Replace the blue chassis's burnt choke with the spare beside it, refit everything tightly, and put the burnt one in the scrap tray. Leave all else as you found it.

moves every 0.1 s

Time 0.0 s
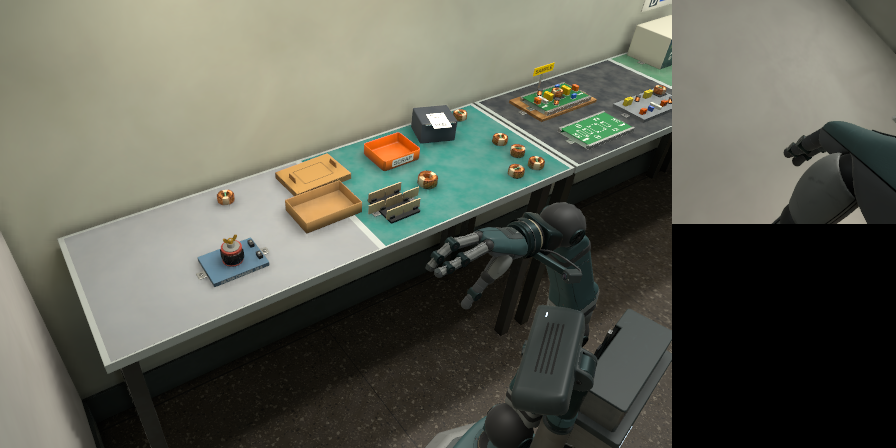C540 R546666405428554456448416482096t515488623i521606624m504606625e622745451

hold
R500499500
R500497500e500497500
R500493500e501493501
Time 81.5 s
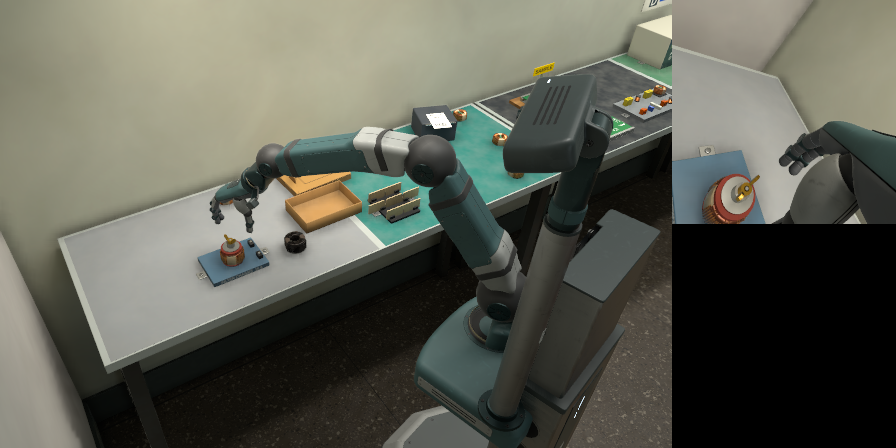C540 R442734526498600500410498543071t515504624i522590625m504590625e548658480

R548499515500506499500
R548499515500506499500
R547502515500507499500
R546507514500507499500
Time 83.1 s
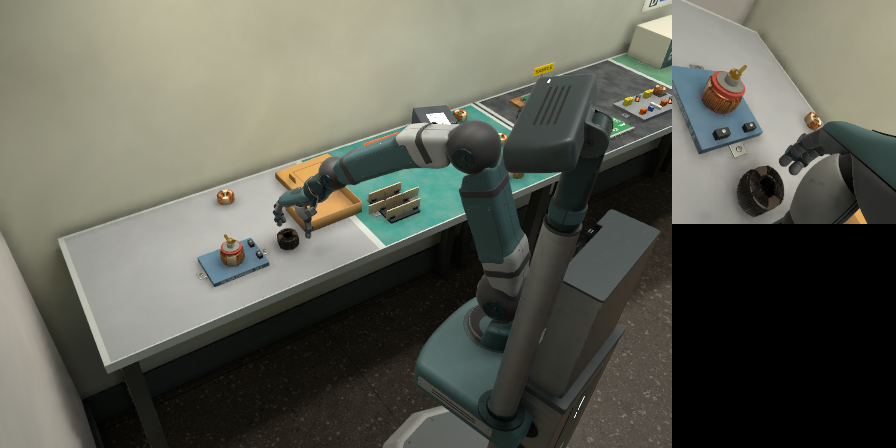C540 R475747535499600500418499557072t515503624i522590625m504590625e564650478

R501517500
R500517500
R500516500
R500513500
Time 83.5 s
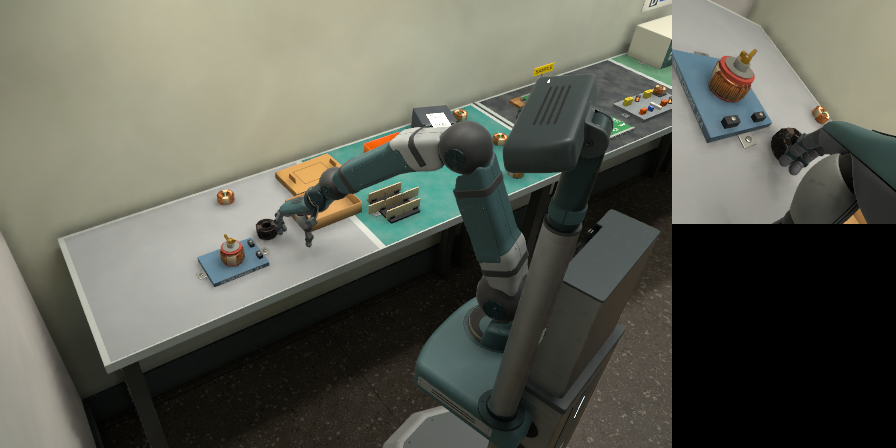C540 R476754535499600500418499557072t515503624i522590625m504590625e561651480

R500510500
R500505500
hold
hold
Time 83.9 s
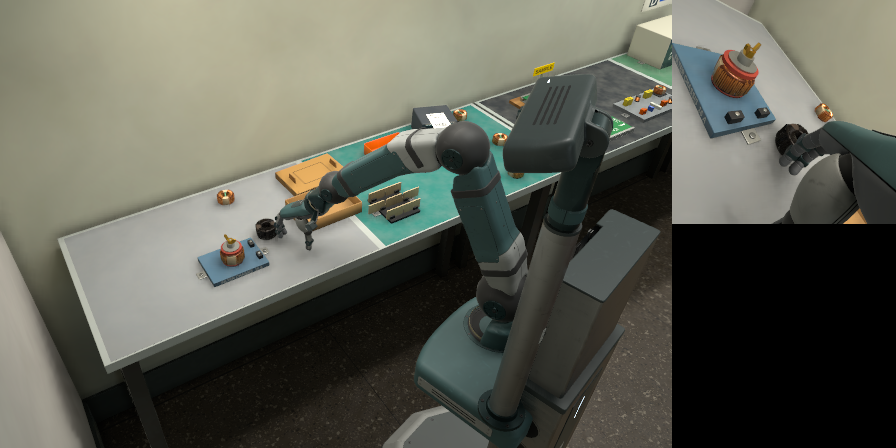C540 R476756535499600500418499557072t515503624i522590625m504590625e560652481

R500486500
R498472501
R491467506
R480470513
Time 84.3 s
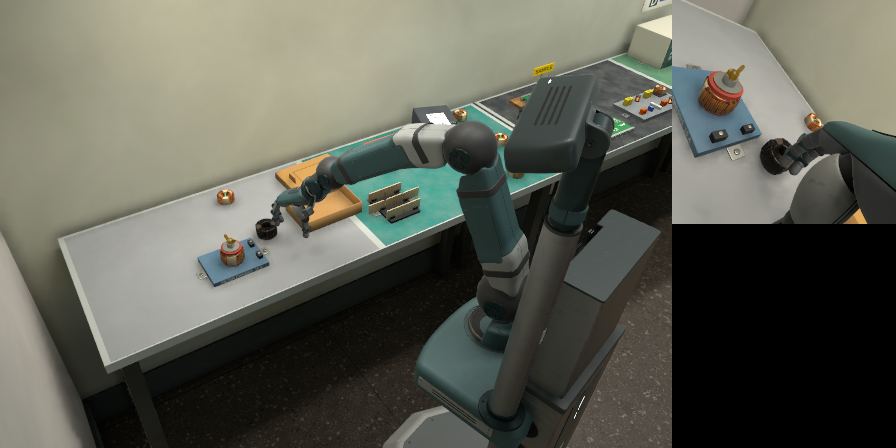C540 R473745537499600500418499557072t515503624i522590625m504590625e563650479

R469482520
R463494523
R466500521
R474500516
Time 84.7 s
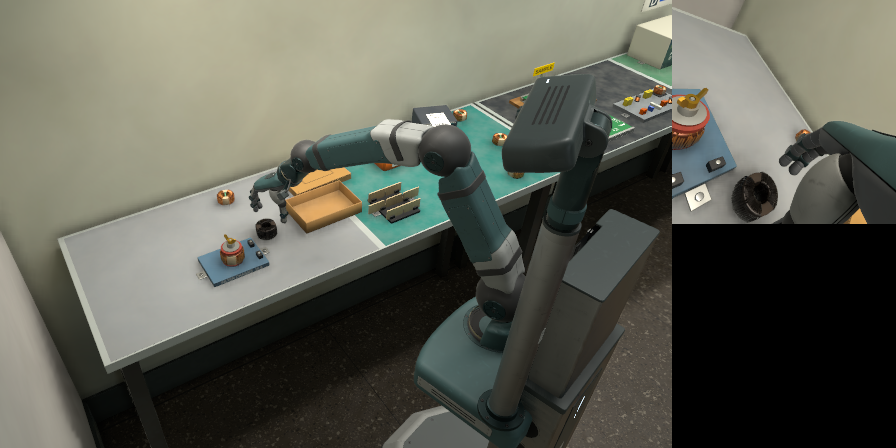C540 R458742546500600500418500557072t515503624i522590625m504590625e553656485

R487499509
R496500503
hold
hold
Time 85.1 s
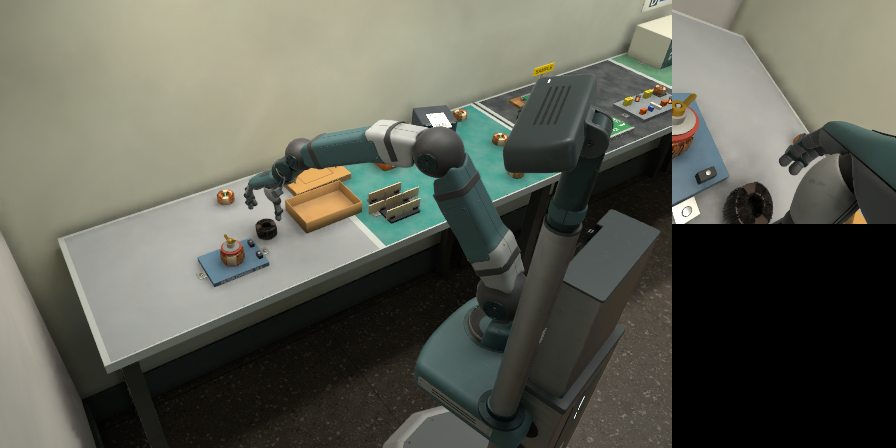C540 R456742547499600500418499557072t515503624i522590625m504590625e550658487

R500504501
R499507501
R499511502
R499513502
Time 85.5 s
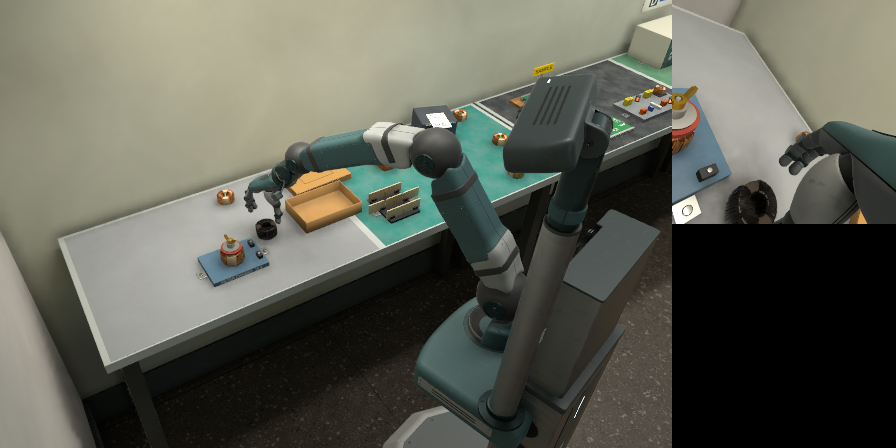C540 R456746548499600500418499557072t515503624i522590625m504590625e549659488

R499515502
R500516500
R500517500
R500516500
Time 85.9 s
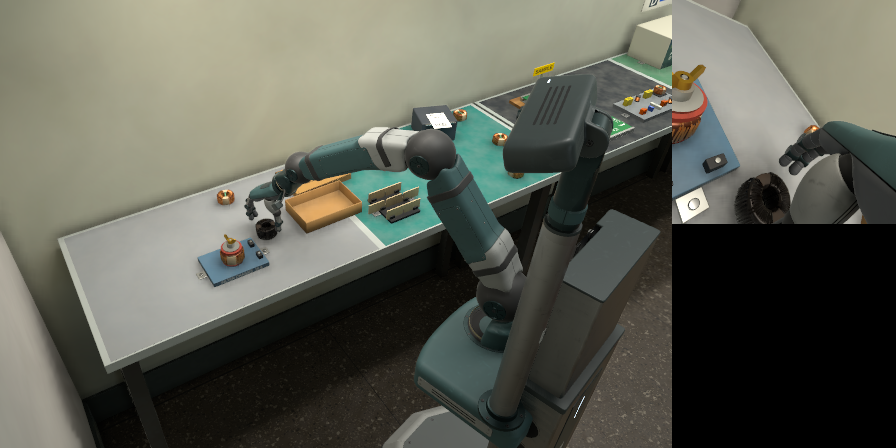C540 R455753548499600500418499557072t515503624i522590625m504590625e547661490

R500513500
R501510500
R500506500
R500502500
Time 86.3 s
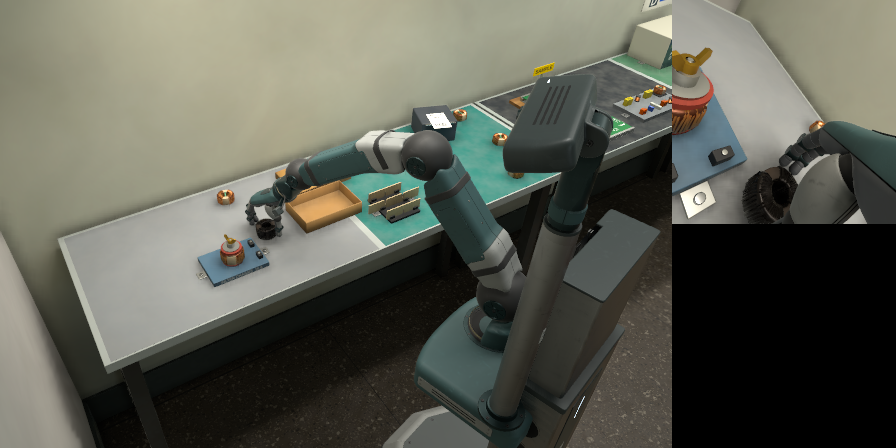C540 R455756548499600500418499557072t515503624i522590625m504590625e546662490

hold
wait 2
Rt500505500i500494500m500495500
hold
Rt500505500i500494500m500495500
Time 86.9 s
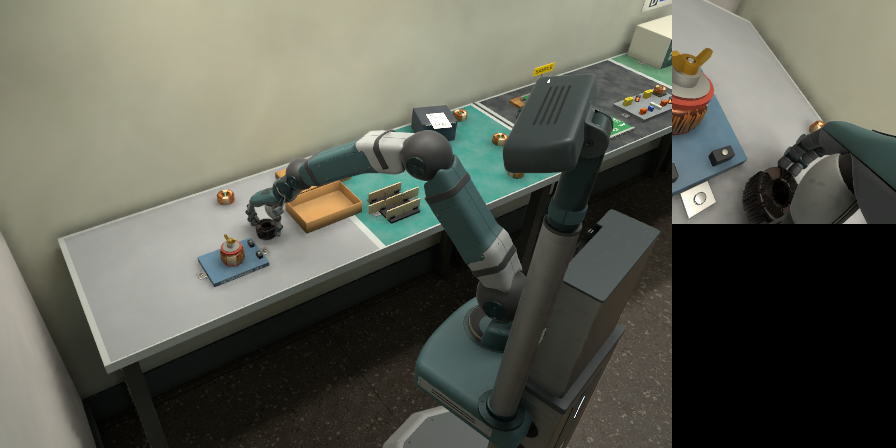C540 R456756548499600500418499557063t515507624i521585625m504586625e546662490

Rt500505500i500494500m500495500
Rt500504500i500495500m500495500
Rt500504500i500495500m500495500
Rt500499500i500501500m500495500
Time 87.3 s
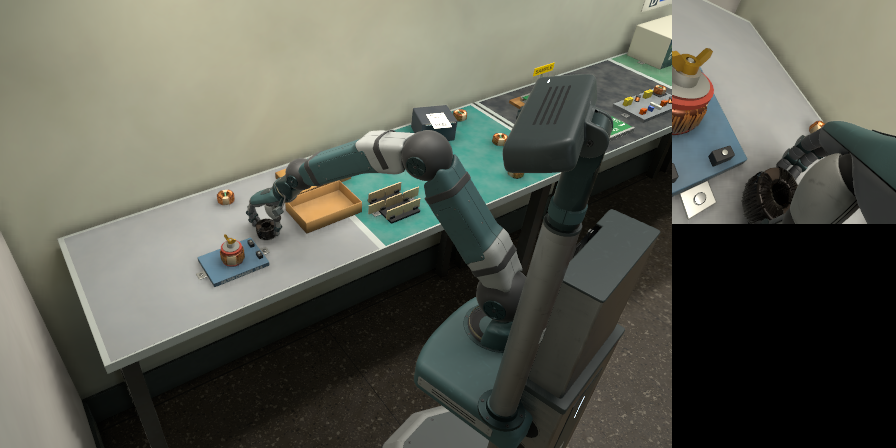C540 R455756548499600500418499557055t515510624i522580625m504581625e546662490

Rm500495500
Rt500501500i500499500m499500500
Rt500512499i499492499m500498499
Rt501523497i499486498m500495498
Rt502528495i499483497m501492498
hold
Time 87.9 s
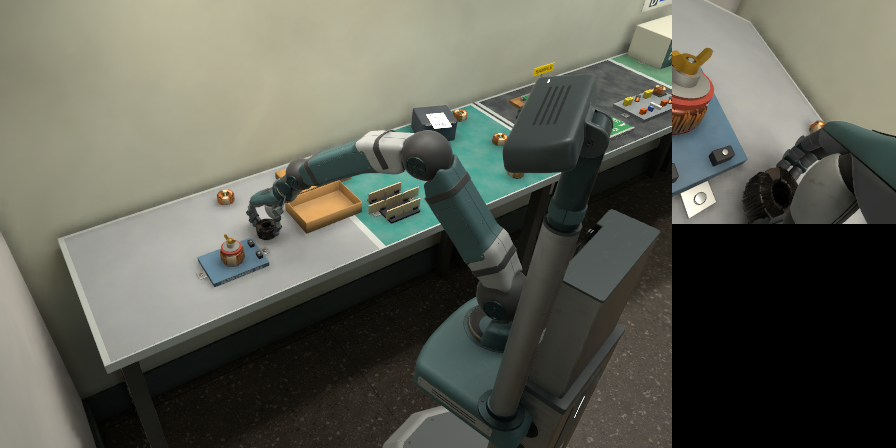C540 R456756548499600500418499557052t515512624i521579625m504579625e546662490

Rt502528495i499481497m500490498
hold
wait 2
R500497500
R500493500
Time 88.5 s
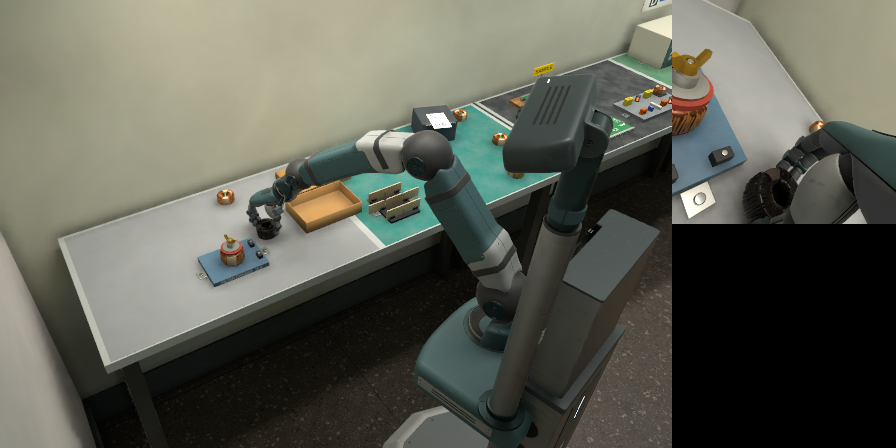C540 R455756548499600500418499557051t515512624i521579625m503579625e546662490

R500483500
R501473501
R503461503
R507454507500502500500
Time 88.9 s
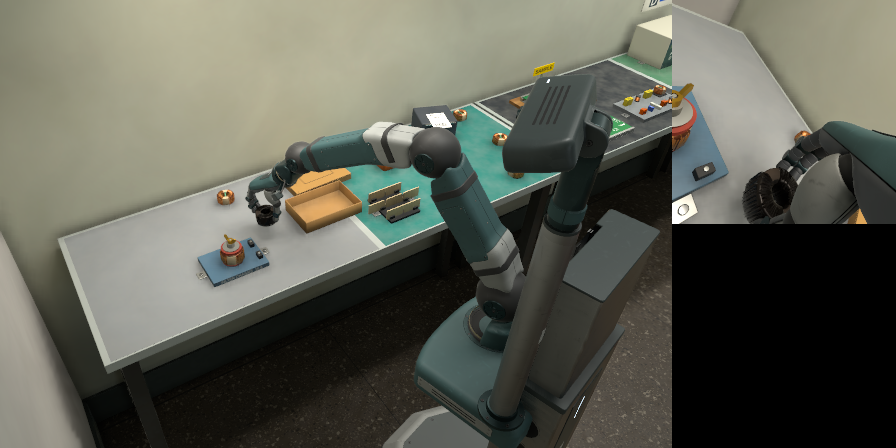C540 R456742549499600500418499558051t515512624i521579625m503578625e549659488

R517460516500504500500
R526471526500506500500
R533484534500508500500
R536494537500509500500t501528495
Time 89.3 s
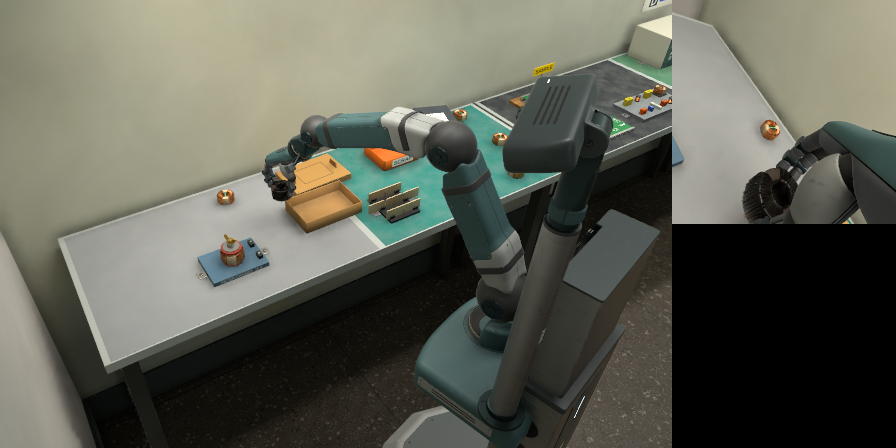C540 R468732561499600501425499566051t515512624i521579625m503578625e556656488

R538499538500510499500
R538500538500510500500
R539499538500510500500
R539499539500509499500
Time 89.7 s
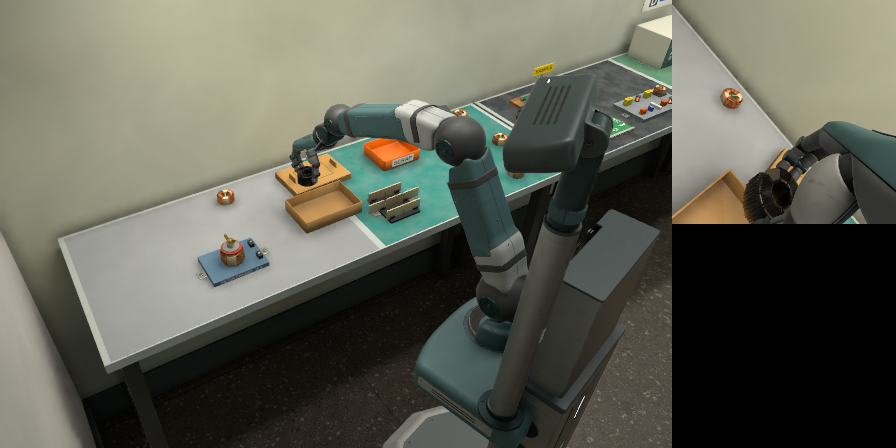C540 R484732577499600500436499576051t515512624i521578625m503579625e561655492

R538500539500509499500
R538500538500509500500
R539499538501509500500
R539499538501509500500
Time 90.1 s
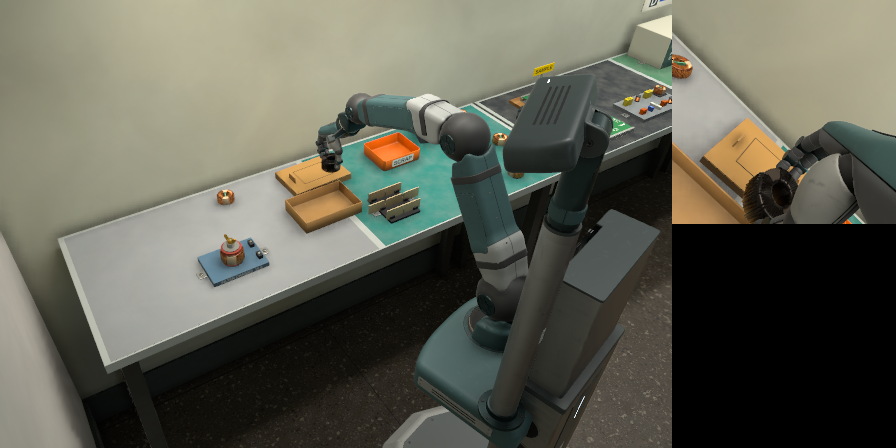C540 R501732593499600500447499585051t515512624i521578625m503579625e565657498

R539499538500509500500
R539499538500509500500
R539499538500509500500
R538500538500509500500
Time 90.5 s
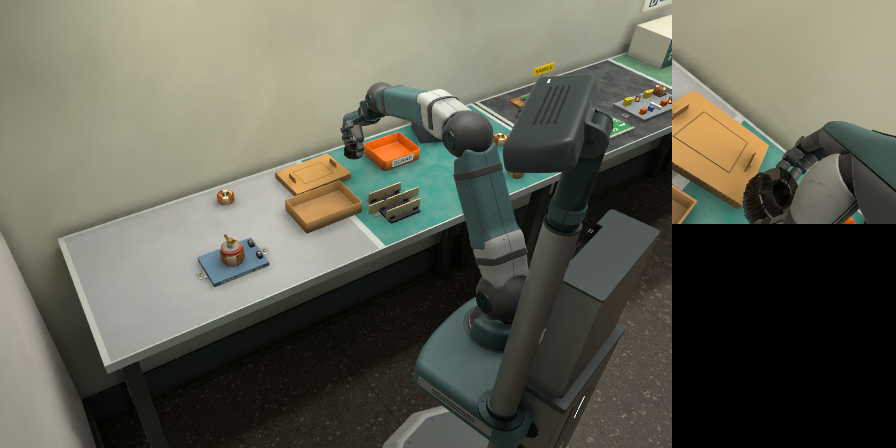C540 R517732610499600500459500591051t515512624i521578625m503579625e568660505

R538499538501508500500
R539499538501508500500
R539499537500508500500
R538501537500507500500
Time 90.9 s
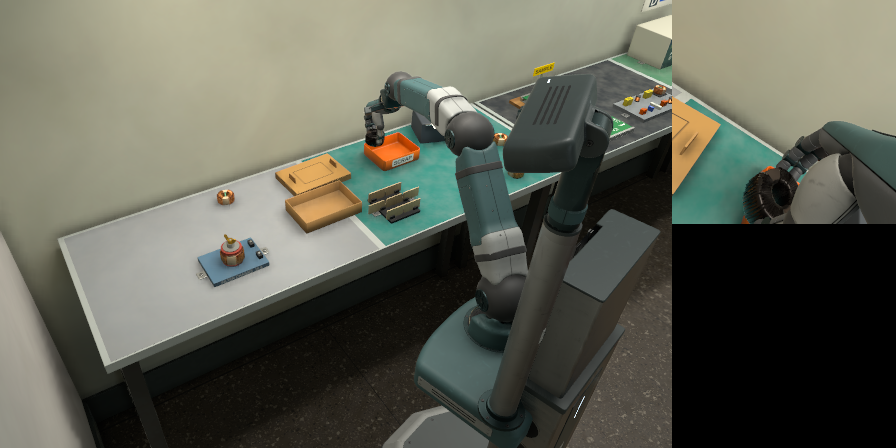C540 R533732626499600500471500596051t515512624i521578625m503579625e572666515

R537504537501507500500
R535509534501506500500
R526517524500504500500
R516521514500503500500
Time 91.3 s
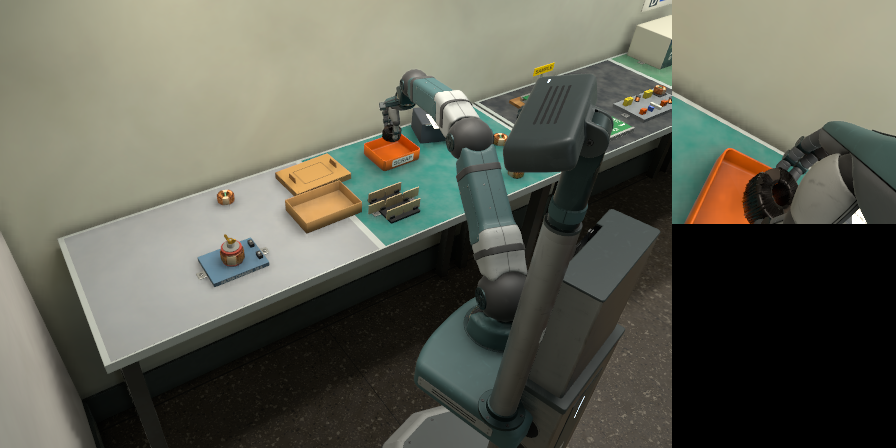C540 R546738638500600500479500598051t515512624i521578625m503579625e575675524

R507514506
hold
hold
hold
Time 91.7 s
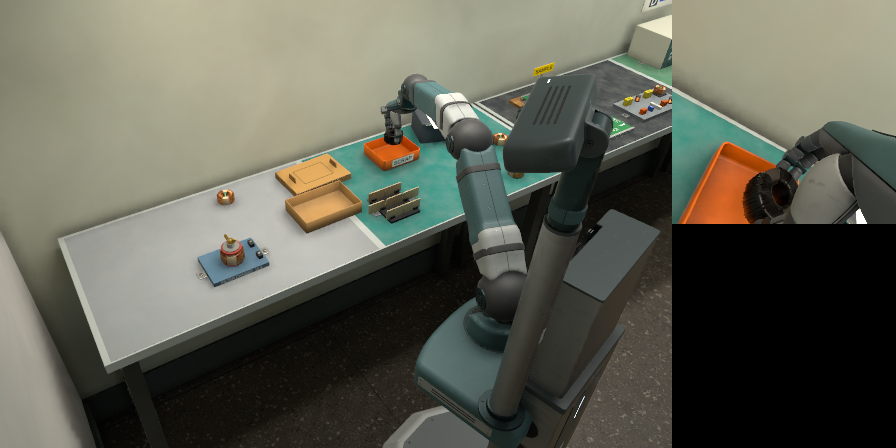C540 R547740639500600500479500598051t515512624i521578625m503579625e575676526

R501511501
R501523502
R500527502
R500524501
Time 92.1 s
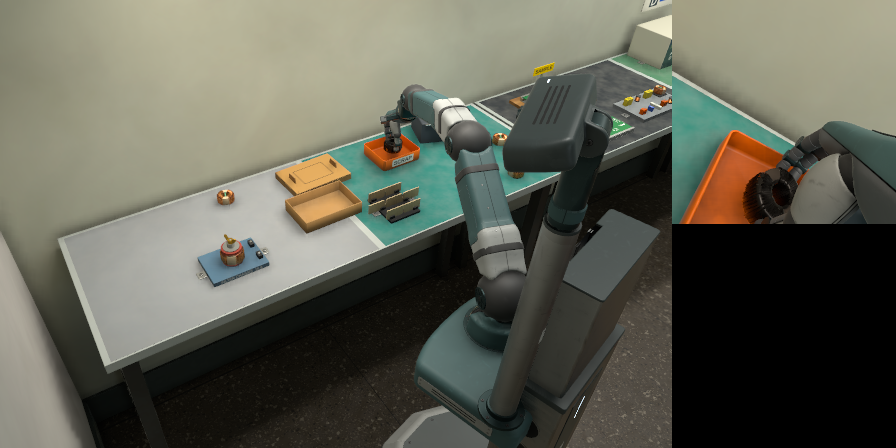C540 R547750640500600500479500598051t515512624i521578625m503579625e575679527

R500518499
R500512500
R500507500
R501504500
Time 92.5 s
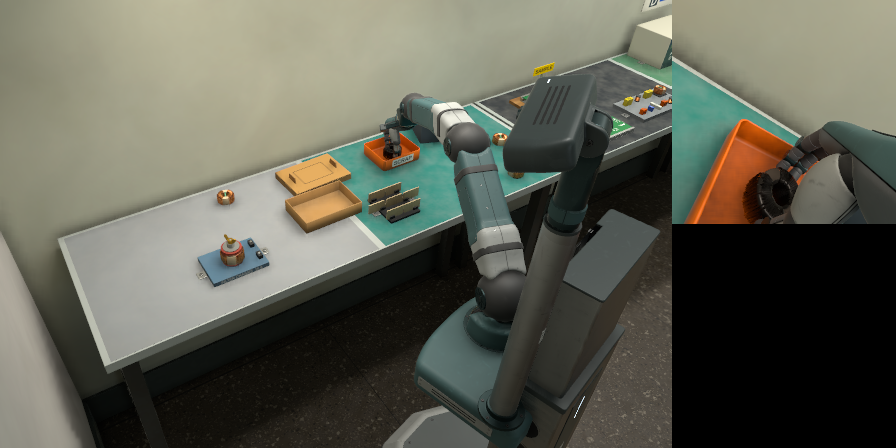C540 R547755640500600500479500598051t515512624i521578625m503579625e575680529

hold
hold
hold
R500500499t500514499i500491499m501495500
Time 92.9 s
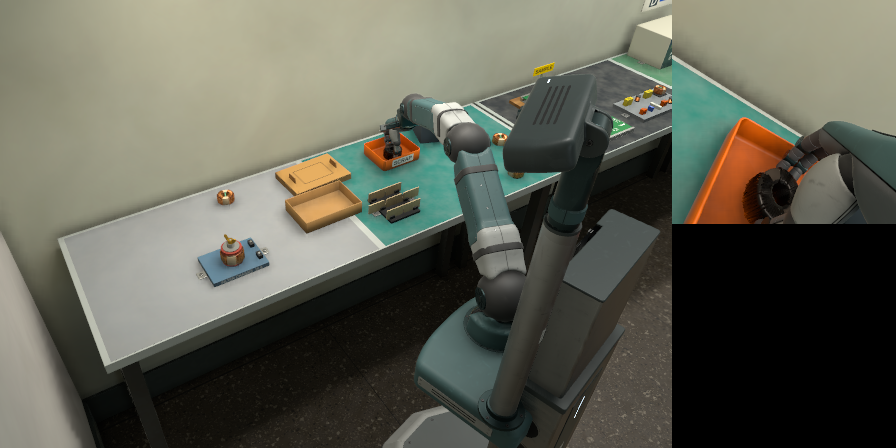C540 R547755640500600500479500598051t515512624i521578625m503579625e575680529

Rt501500500i500499500m500499500
Rt500498500i500502500m500502500
Rt500497500i500504500m500504500
Rt500496500i500507500m500507500
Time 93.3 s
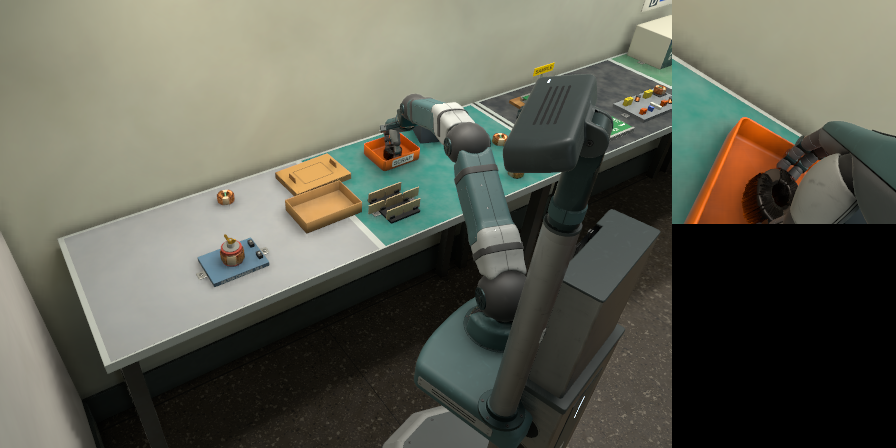C540 R547755640500600500479500598058t515508624i521581625m503581625e575680529

hold
Rt500499500
Ri500501500m501501500
R500493500t500501500
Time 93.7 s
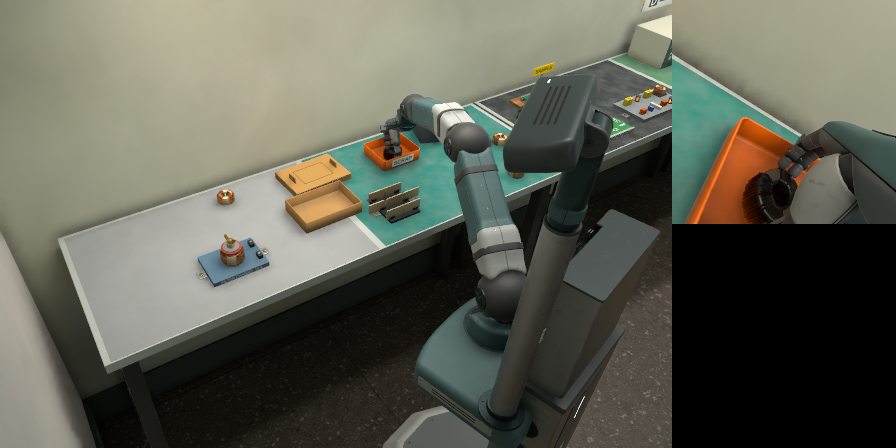C540 R547755640500600500479500598064t515507624i521586625m504586625e575680529

R500482500
R500470499
R500462497
R502460492t500501500
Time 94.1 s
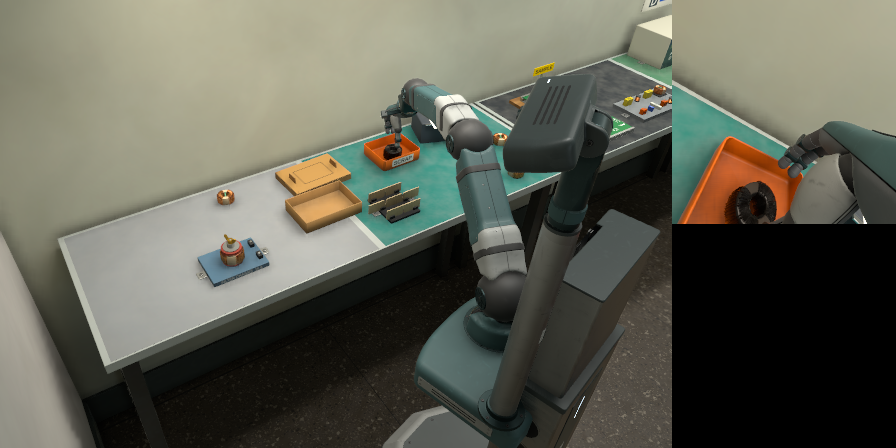C540 R547741639500600501479499598064t515507624i521586625m504586625e576677526

R504462484
R505469480
R504477481500500500500
R503486486
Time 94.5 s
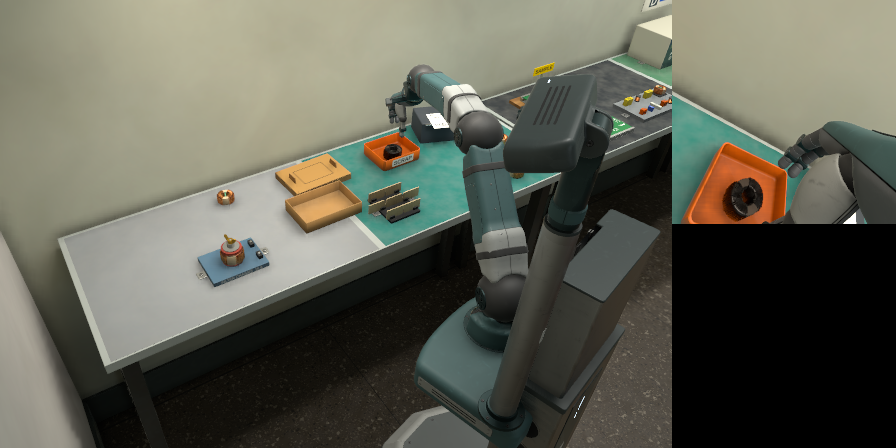C540 R549729631500600501479499598063t515508624i521586625m504586625e577667518

R501494494
R500499499
hold
hold
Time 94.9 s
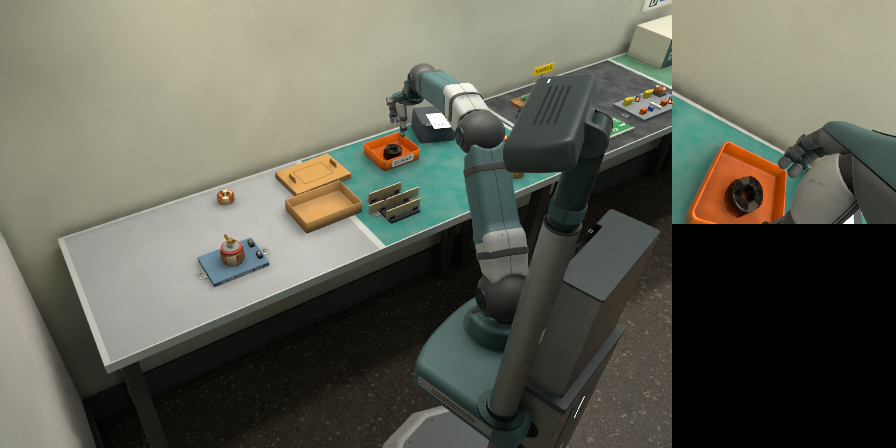C540 R549728630500600501479499598063t515508624i521586625m504586625e578666516

hold
hold
hold
hold
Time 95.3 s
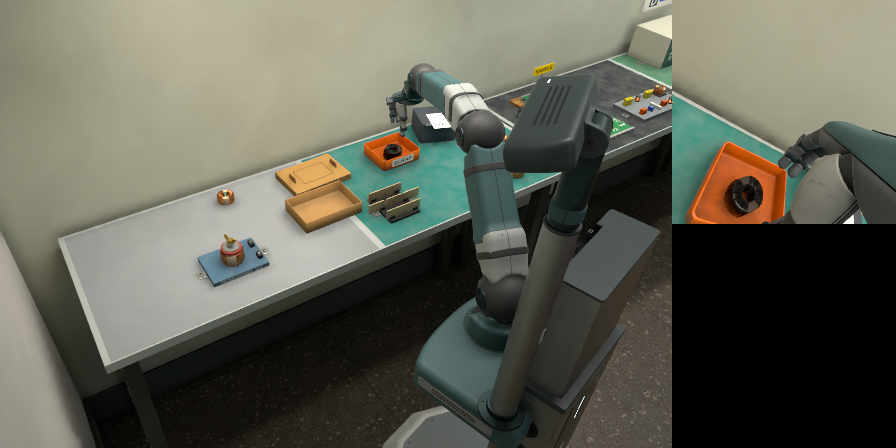C540 R549728630500600501479499598063t515508624i521586625m504586625e578666516

hold
hold
hold
hold
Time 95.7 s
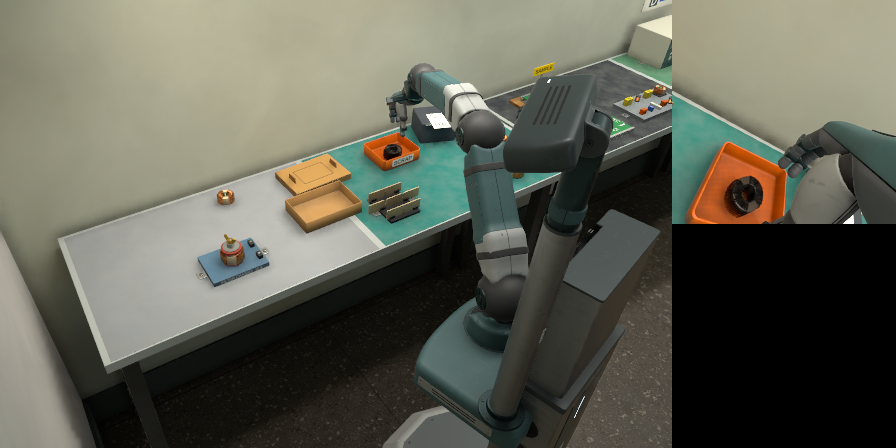C540 R549728630500600501479499598063t515508624i521586625m504586625e578666516

done
